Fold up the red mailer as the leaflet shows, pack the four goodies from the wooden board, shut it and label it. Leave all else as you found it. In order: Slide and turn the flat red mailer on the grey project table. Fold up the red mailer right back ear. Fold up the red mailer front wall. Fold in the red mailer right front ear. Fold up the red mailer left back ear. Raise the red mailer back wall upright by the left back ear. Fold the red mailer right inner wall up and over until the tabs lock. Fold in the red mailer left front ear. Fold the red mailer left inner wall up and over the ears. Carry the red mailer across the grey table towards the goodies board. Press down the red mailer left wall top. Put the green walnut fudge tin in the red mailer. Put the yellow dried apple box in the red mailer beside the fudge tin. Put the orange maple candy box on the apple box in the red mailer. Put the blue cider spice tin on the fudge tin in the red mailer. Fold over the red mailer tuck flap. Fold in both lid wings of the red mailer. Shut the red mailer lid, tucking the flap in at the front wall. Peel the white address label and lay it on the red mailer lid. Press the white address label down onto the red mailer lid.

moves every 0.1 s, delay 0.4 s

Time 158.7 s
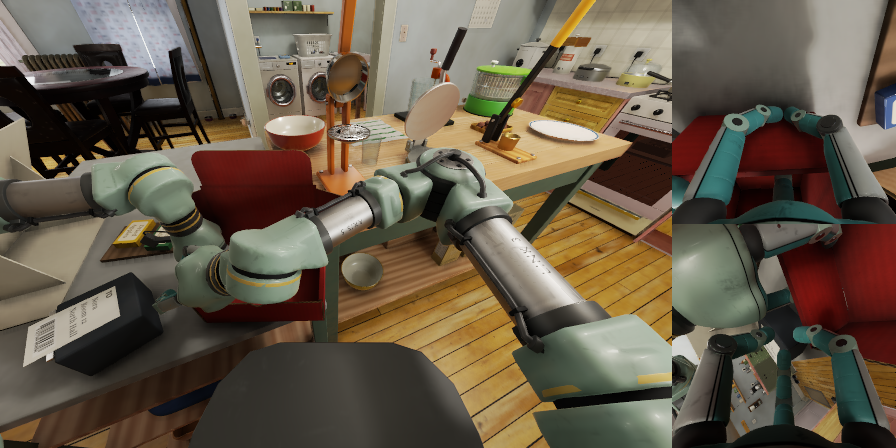C542 R433585301422557525520561423025t500479646i517509646m482511647e541547320 L434605324505600505450498586006t500508646i507497645m486490647e372539284 E500542

Ri508507504
R500505499i511510505
Ri513512506
Ri515513507
Ri517515508
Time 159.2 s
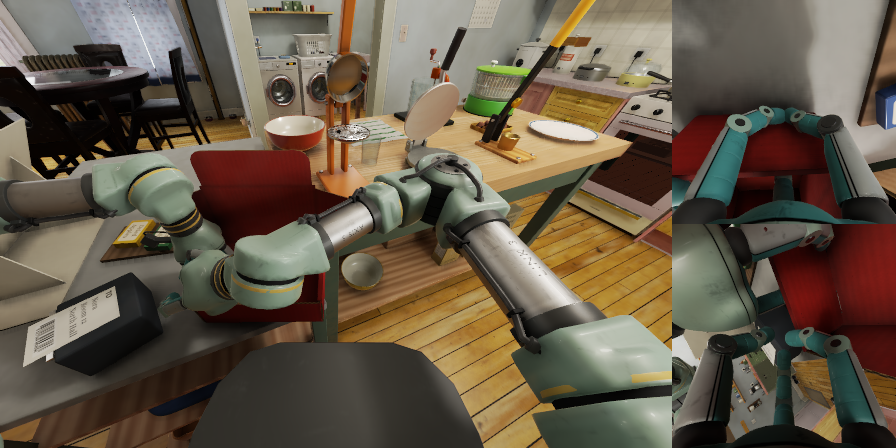C542 R434587301422557525520561423019t500479646i510503642m482511647e541549320 L434606324505600505450498586004t500508646i506497644m487491647e371539284 E500542

Ri519517508
Ri520518508
Ri522519508 L500497499
Ri523521508
Ri524522508 Lt500490494i490504494m515510491
Ri525523508 L501497499t500492496i492503496m512509493
Ri526524508
Ri527525508
Ri528525508 L501497499t500491495m512508493
